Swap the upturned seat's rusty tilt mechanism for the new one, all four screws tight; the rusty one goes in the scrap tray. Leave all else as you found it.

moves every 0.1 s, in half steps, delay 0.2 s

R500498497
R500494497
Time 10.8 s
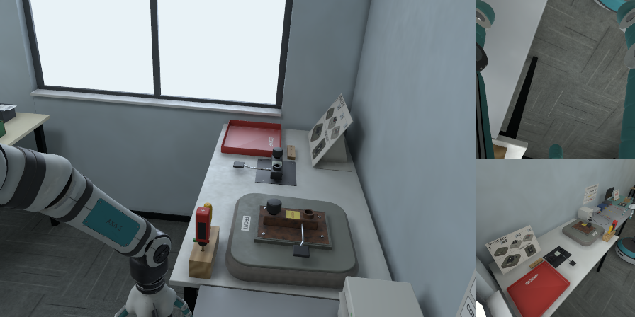C527 R464697415500600500418500558158t500410647i585472647m553573647r447573647l415472647e421562358

R500482497e500484500
R500468497e502468501
R501454498e500458500
R501446498e497456495
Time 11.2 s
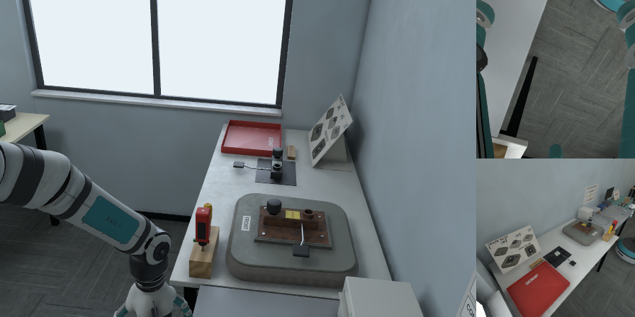C527 R464695415500600500418500558158t500410647i585472647m553573647r447573647l415472647e421561358

R500450497e498456496
R500458497e502458501
R500458497e502458501
R501456498e500458500
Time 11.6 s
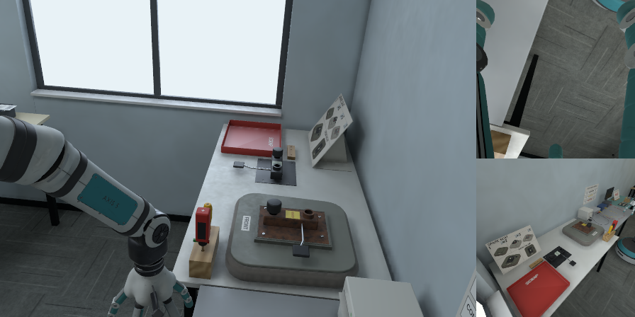C527 R464685415500600500418500558158t500410647i585472647m553573647r447573647l415472647e420551357

R500456497e500458500
R500458497e502458501
R500458497e502458501
R500466497e505462507
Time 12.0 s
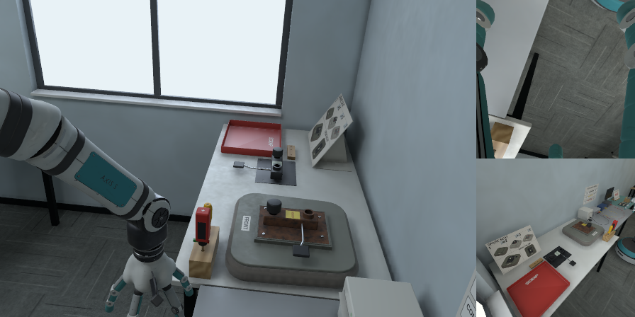C527 R464675415500600500418500558158t500410647i585472647m553573647r447573647l415472647e420542357

R500480497e505474507
hold
hold
hold
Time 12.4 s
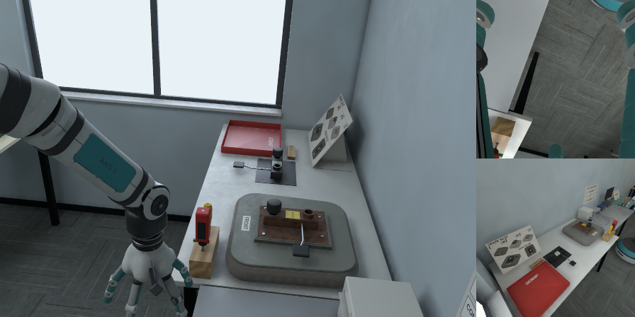C527 R464670415500600500418500558158t500410647i585472647m553573647r447573647l415472647e421534358

hold
hold
hold
B502503499
B504506497
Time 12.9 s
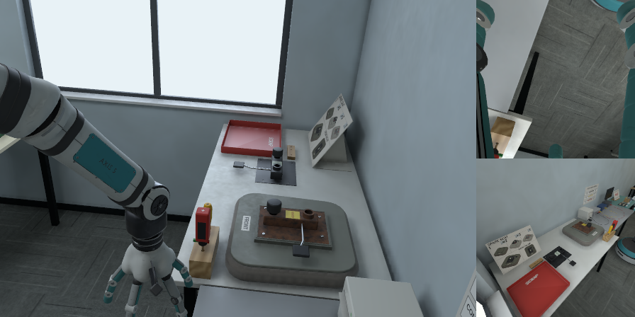C527 R464670415500600500418500558158t500410647i585472647m553573647r447573647l415472647e421534358

B506509495
B508512494
B510515493
B512518491
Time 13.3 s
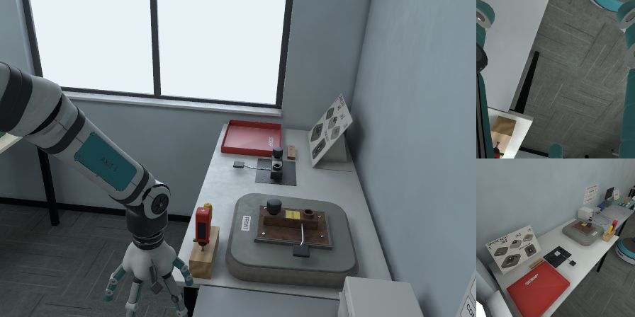C527 R464670416500600500419500559158t500410647i585472647m553573647r447573647l415472647e421534360

B513521489
B515524488
B518527487
B520530485
